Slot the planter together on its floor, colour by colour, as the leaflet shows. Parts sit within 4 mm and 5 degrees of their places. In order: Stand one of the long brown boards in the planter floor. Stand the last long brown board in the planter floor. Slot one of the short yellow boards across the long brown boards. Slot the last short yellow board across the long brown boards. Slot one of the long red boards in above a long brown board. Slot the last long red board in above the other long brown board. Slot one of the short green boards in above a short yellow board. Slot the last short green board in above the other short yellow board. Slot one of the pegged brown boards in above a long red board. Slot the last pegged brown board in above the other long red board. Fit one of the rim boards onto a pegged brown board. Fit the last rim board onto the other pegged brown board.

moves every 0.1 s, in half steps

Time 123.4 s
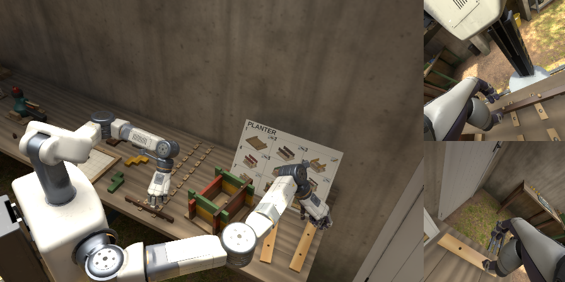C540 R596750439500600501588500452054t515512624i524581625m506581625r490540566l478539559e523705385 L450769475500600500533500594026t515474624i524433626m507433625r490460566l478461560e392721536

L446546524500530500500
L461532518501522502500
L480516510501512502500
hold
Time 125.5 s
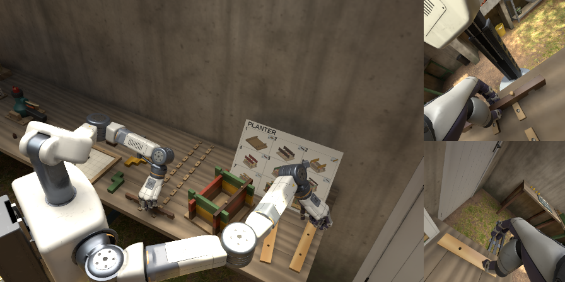C540 R596750439500600501588500452054t515512624i524581625m506581625r490540566l478539559e523705385 L443777480500600500546500589008t514467624i523444626m506443625r490460561l479460556e387724536

L530430535500476500500r500500497l500500498
L542432549500466500500
L548438557500460500500m499511495r500499497l500499498e489464508
L549440561500458500500
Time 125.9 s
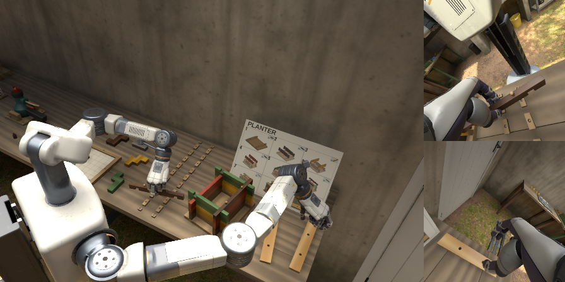C540 R596750440500600501588500452054t515512624i524581625m506581625r490540566l478539559e523705385 L451764489500600500524500597008t514467624i523444626m505443625r490459558l478460553e385718537

L550440560500458500500
L550442560500458500500r500499498l500499498
L552444556500458500500
L554448548500458500500
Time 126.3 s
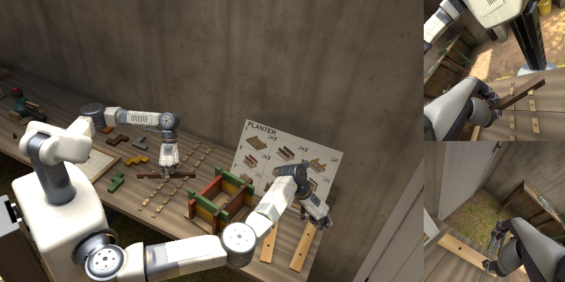C540 R596750439500600500588500452054t515512624i524581625m506581625r490540566l478539559e523705385 L461753500500600500496500600008t514467624i523444626m505443625r490458556l478458551e385713538

L558452537500460500500r500498499
L562458525502460499500e523476498
L564466511502458499500e525478497
L568472498502458499500e531478495
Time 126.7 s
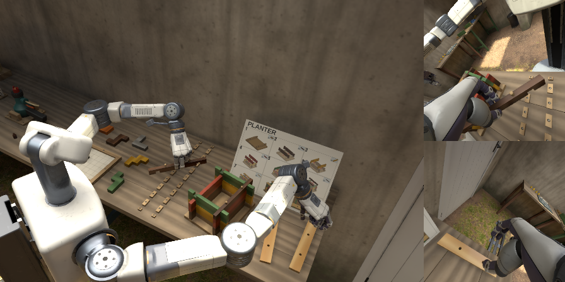C540 R596750439500600500588500452054t515512624i524581625m506581625r490540566l478539559e523705385 L473745504500600500468500595008t514467624i523444626m505443625r490457556l478458551e389709538

L571478486500458500500
L577482474500458500500
L579490463500458500500
L582494454502458499500
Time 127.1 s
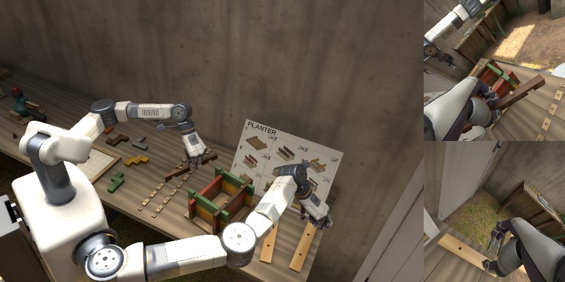C540 R596750440500600500588500452054t515512624i524581625m506581625r490540566l478539559e523705385 L488742499499600500443500582008t514467624i523444626m505443625r490457556l478458551e397706536

L583496448500458497500e554482483
L582496446500460497500e554478479
L569504456499466498500e551480478
L545518470500476500500e536496484
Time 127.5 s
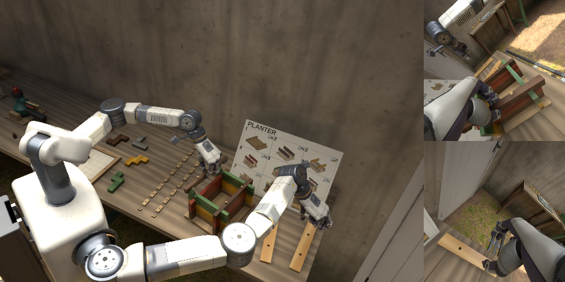C540 R596750439500600500588500452054t515512624i524581625m506581625r490540566l478539559e523705385 L502742490500600500426500567008t514467624i523444626m505443625r490457556l478458551e408702531

L522522487
L508516494
hold
hold
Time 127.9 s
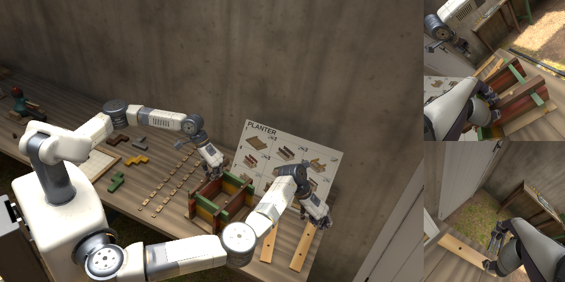C540 R596750440500600500588500452054t515512624i524581625m506581625r490540566l478539559e523705385 L505745488499600500422500563008t514467624i523444626m505443625r490457556l478458551e411703530

hold
L498502501497498500500
L498504501493498500500
L498506501491498501500
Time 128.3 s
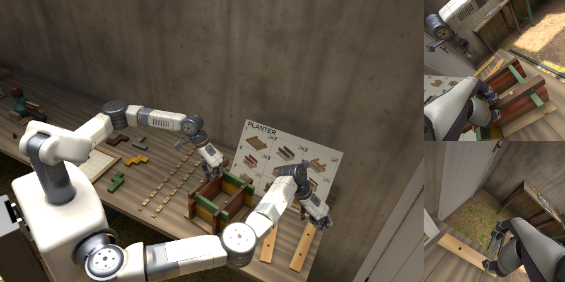C540 R596750439500600501588500452054t515512624i524581625m506581625r490540566l478539559e523705385 L504745488499600498422501562008t514467624i523444626m505443625r490457556l478458551e410704531

L501506502492500503500
L501510502493500505500
L500514500
L499520498
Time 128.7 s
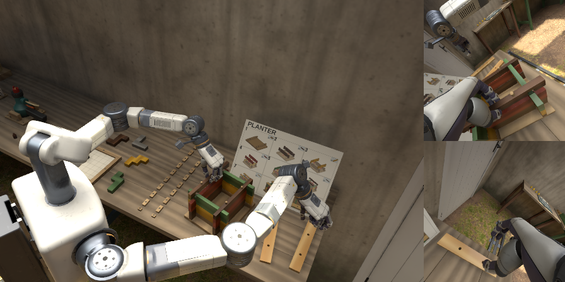C540 R596750439500600501588500452054t515512624i524581625m506581625r490540566l478539559e523705385 L504747488497600493422502562008t514467624i523444626m505443625r490457556l478458551e410706530

L500520500
L501516502
L503510505
L502506503502500499500
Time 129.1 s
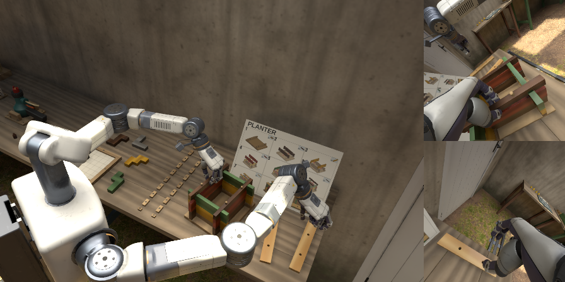C540 R596750439500600501588500452054t515512624i524581625m506581625r490540566l478539559e523705385 L505750488497600493422502562008t514467624i523444626m505443625r490457556l478458551e411707530

L501506502503500498500
L501506502505500497500
L501506502
L501506502503500498500
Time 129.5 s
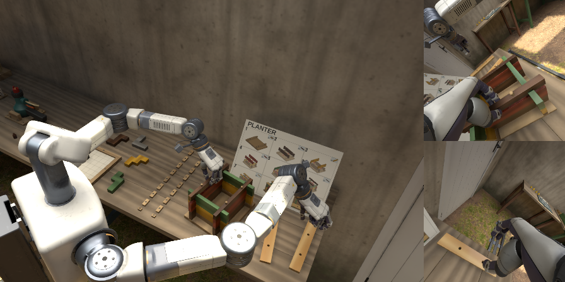C540 R596749439500600501588500452054t515512624i524581625m506581625r490540566l478539559e523705385 L505750488499600496422502562008t514467624i523444626m505443625r490457556l478458551e410707530

Lt502474489
hold
hold
L503502505
L503500505
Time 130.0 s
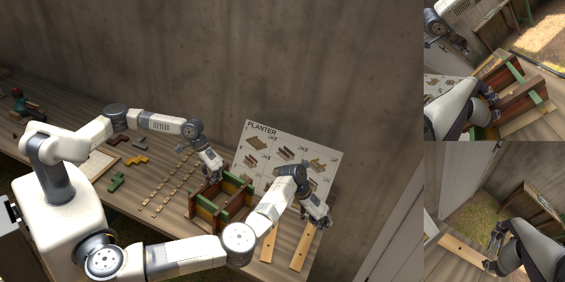C540 R596749439500600501588500452054t515512624i524581625m506581625r490540566l478539559e523705385 L505751488500600496422502563008t514467624i523444626m505443625r490457556l478458551e410707531

L505502507
hold
L505504507
L505504507
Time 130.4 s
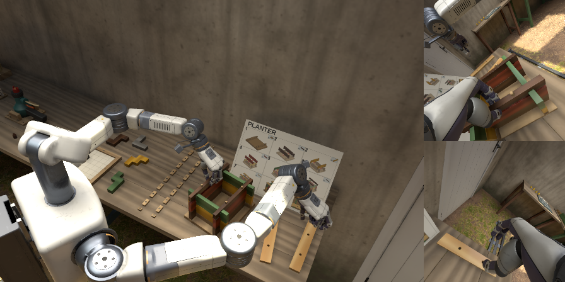C540 R596749439500600501588500452054t515512624i524581625m506581625r490540566l478539559e523705385 L505751489499600496422502563008t514467624i523444626m505443625r490457556l478458551e410708530

L505504507500498500500
hold
hold
L500502503
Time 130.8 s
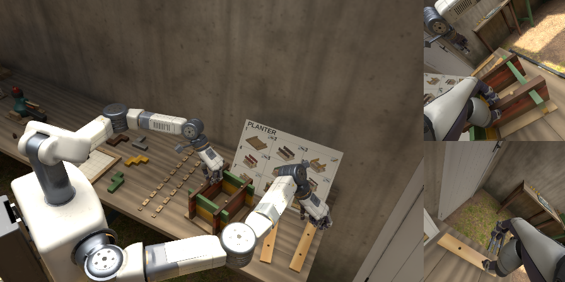C540 R596749439500600501588500452054t515512624i524581625m506581625r490540566l478539559e523705385 L505751489499600496422502562008t514467624i523444626m505443625r490457556l478458551e410708530

L496500498
L495502496
L497504495498500501500
L497504495497500502500
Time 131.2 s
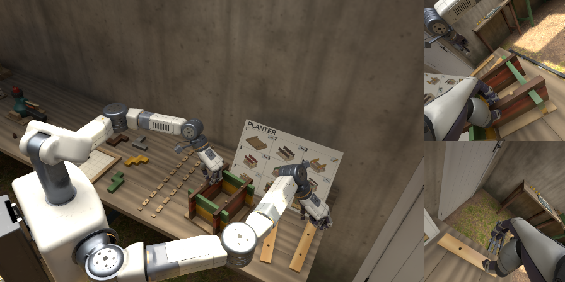C540 R596750440500600500588500452054t515512624i524581625m506581625r490540566l478539559e523705385 L504751488499600496421502562008t514467624i523444626m505443625r490457556l478458551e410708531

L498504497495500503500
hold
hold
hold
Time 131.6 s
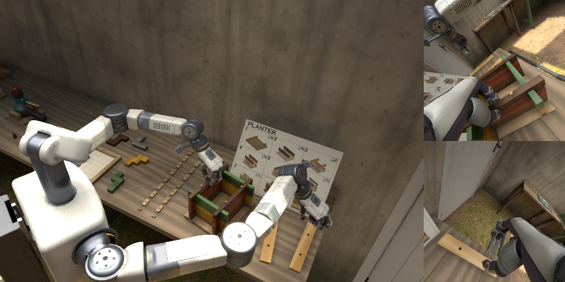C540 R596750440500600500588500452054t515512624i524581625m506581625r490540566l478539559e523705385 L504752488498600494421502562008t513467624i523444626m505443625r490457556l478458551e410708531

L501500502
L502502503
L502510503
L501516502e500504500
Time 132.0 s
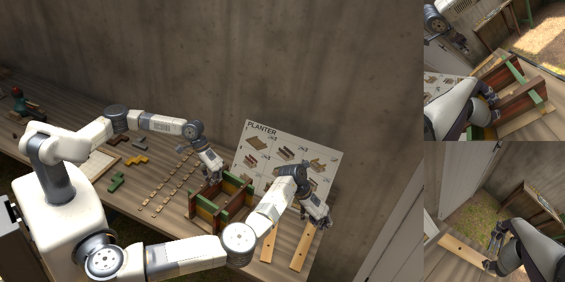C540 R596750439500600501588500452054t515512624i524581625m506581625r490540566l478539559e523705385 L504752488498600494421502562008t514466624i523444626m505443625r490457556l478458551e410709530

L501520502e500502500
L502518503
hold
L501514502
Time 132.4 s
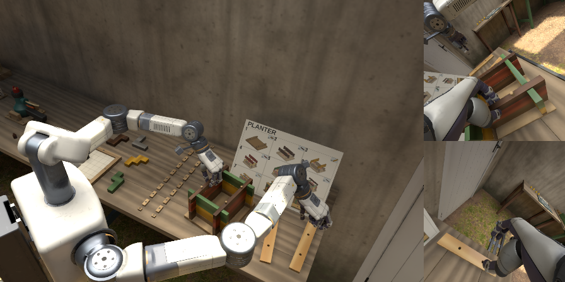C540 R595749439500600501588500452054t515512624i524581625m506581625r490540566l478539559e523705385 L504754488498600494421502562008t514466624i523444626m505443625r490457556l478458551e410709530

hold
hold
Lt503475490i498516493
R501512502 L501510502t501487496i499508497m500506497
R501528502 L500504503500500500500t499500500i499500500m500501500
